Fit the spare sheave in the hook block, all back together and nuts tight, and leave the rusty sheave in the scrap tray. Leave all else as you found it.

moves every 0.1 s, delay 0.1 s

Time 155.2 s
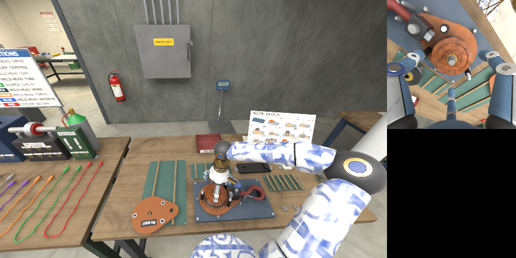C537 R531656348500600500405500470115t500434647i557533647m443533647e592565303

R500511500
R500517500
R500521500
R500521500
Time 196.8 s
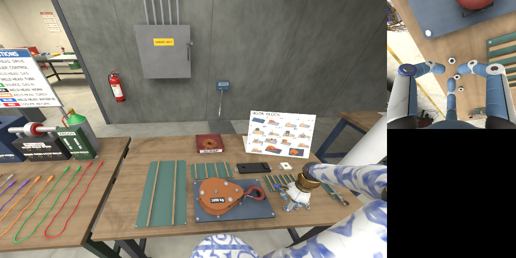C537 R617673336500600500569500573026t500478633i518511633m482511633e595555279

R501519500500503500500
R501523500500503500500
R501521501500502500500
R500517501
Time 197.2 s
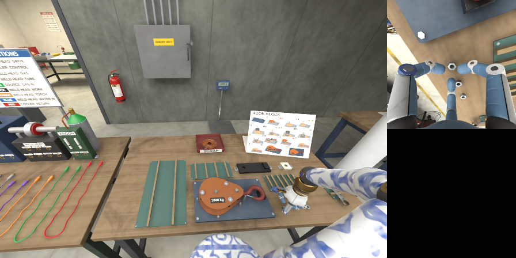C537 R617681336500600499571501571026t500478633i518510633m482510633e598559281

R500513500501501500500
R500510499
hold
hold
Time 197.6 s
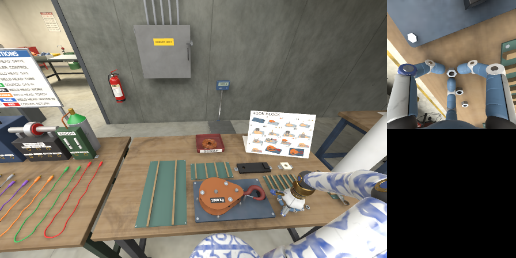C537 R617686336500600500572500570026t500478633i518510633m482510633e601562284

hold
Rt500505500i495497500m505497500
hold
Rt500505500i495497500m505497500
Rt500504500i495497499m505497499
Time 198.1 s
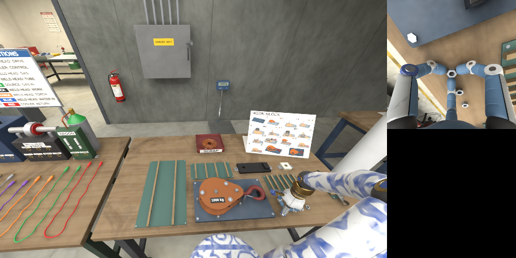C537 R617686336500600500572500570019t500482633i515509633m485509633e601562284

Rt500504500i495497499m505497499
Rt500500499i498499498m502499498
Rt500502497i495497496m505497496
Rt500505495i492495493m508495493
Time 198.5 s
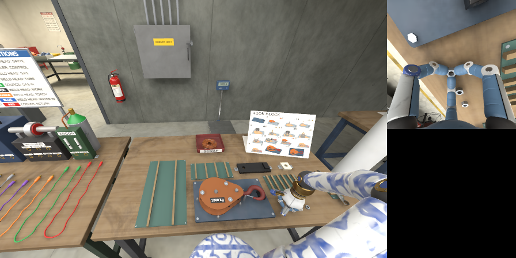C537 R617686336500600500572500570014t500484633i513507633m487507633e601562284

Rt500506496i491495494m509495494
hold
Ri492496495
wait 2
R500493500500499500500
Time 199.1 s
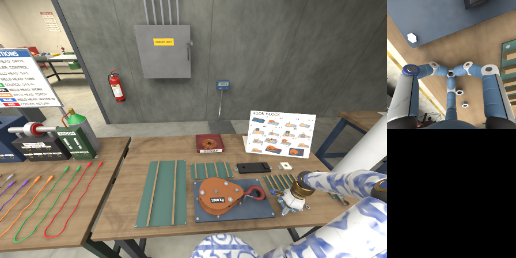C537 R617686336500600500572500570012t500485631i512506632m488506632e601562284

R500484500500498500500
R499473500500493500500
R499464500500487500500
R498458500499481500500e490484480
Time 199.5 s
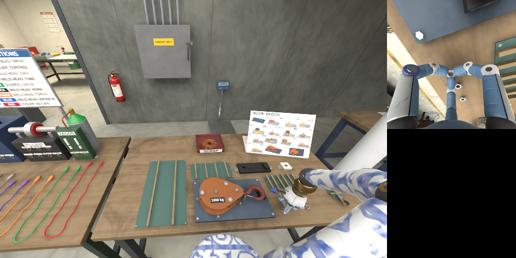C537 R617680336500600500568500573012t500485631i512506632m488506632e598559281

R495456500499476500500
R483461502500467500500
R468469503500457500500
R455482504499450500500e491492491
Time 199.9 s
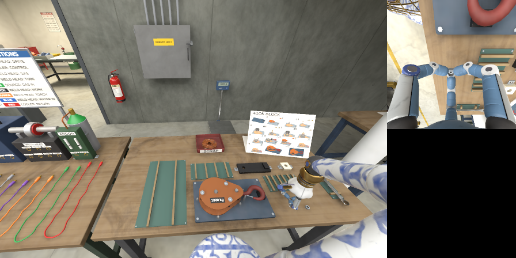C537 R614662336501600500538499593012t500485631i512506632m488506632e592552273

R447494505499447500500e497498496
R444500506499447501500
R443501506499447501500
R442501506500446501500e505505508
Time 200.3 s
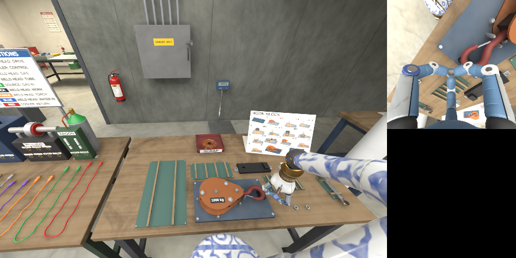C537 R593657338501600500464500593012t500485631i512506632m488506632e589549271

R443500506500447501500e508508511
R444500506500447501500e508510517
R444500506499448501500e508511523
R443500506499447501500e507513528
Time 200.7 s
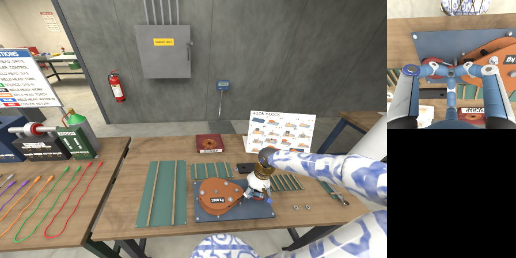C537 R568658341501600500408501539012t500485631i512506632m488506632e591551276

R444500506500447501500e505515533
R444500506500448501500e502517537
R444500506500448501500e497518541
R444500506500449501500e492518543
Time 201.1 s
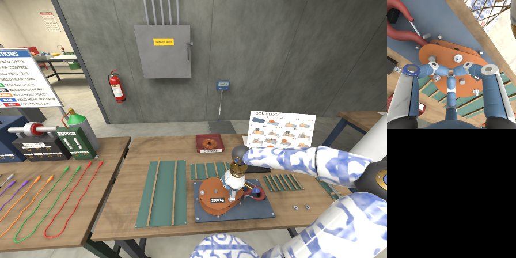C537 R544658344501600500408500462012t500485631i512506632m488506632e592557291

R447499505500451501500e488518542
R455499504500457501500e487517537
R463500504501466501500e487514530
R474500503501476501500
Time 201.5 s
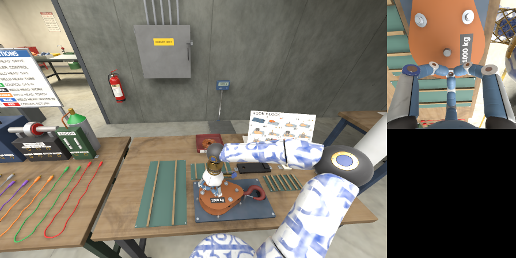C537 R522657346501600499456499410012t500485631i512506632m488506632e587564309

R485500502500485500500
R493500500500493500500
hold
R500499500
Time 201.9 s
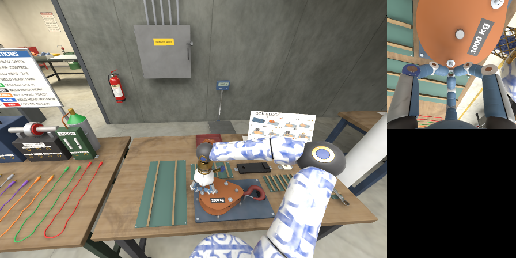C537 R514658347501600500481500402012t500485631i512506632m488506632e583567315

hold
R500500500500499501500
R500501500500494501500
R500502500500487500500
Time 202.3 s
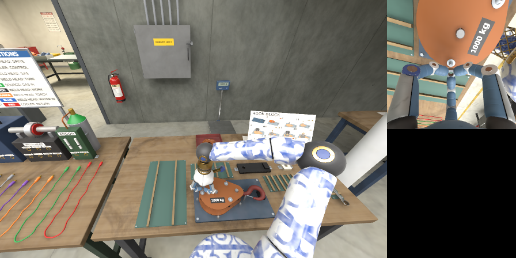C537 R514658347500600500481500402012t500485631i512506632m488506632e583567315

R500504501500476500500
R500506501500465500500
R500507501501457500500e508522510
R499508500501453500500
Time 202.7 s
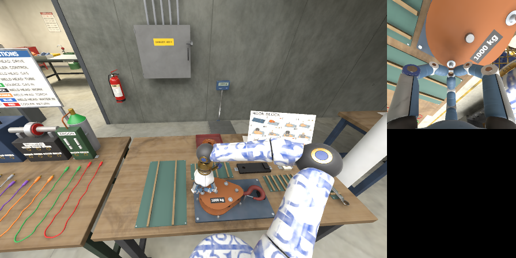C537 R514660347500600500516500401012t500485631i512506632m488506632e585572318

R499508500500457500500
R500507500500464499500
R500507500500476500500
R500507500500488500500
